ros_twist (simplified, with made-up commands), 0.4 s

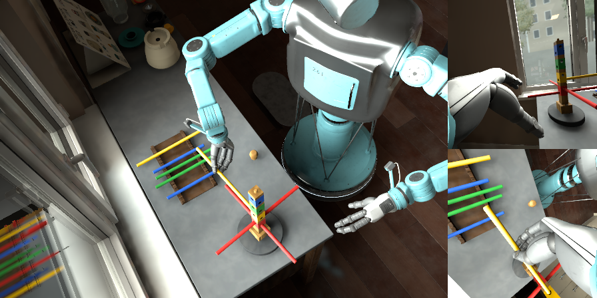R 605 -149 886, 66 13 -74, -75 18 -64, 7, tips 16 36 124, 24 58 125, 7 57 126. L 527 268 895, 40 -64 -65, -87 -4 -49, 96, tips 15 12 123, 21 -106 124, 4 -106 125. Base. Camera 1021 340 2094, -35 -37 -86, -58 80 -11

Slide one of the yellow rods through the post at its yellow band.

right_twist: {linear: {x: 0.006, y: 0.021, z: 0.000}, angular: {x: 0.00, y: 0.00, z: 0.00}}
right_gripper: {position: 0.000}
right_thumb: {thumb_x: 0.000, thumb_y: 0.000, thumb_z: 0.000}
right_index: {index_x: 0.000, index_y: 0.000, index_z: 0.000}
right_middle: {middle_x: 0.000, middle_y: 0.000, middle_z: 0.000}
left_twist: {linear: {x: 0.000, y: 0.000, z: 0.000}, angular: {x: 0.00, y: 0.00, z: 0.00}}
left_gripper: {position: 0.096}
left_thumb: {thumb_x: 0.000, thumb_y: 0.000, thumb_z: 0.000}
left_index: {index_x: 0.000, index_y: 0.000, index_z: 0.000}
left_middle: {middle_x: 0.000, middle_y: 0.000, middle_z: 0.000}
cmd_vel: {linear: {x: 0.000, y: 0.000}, angular: {z: 0.000}}
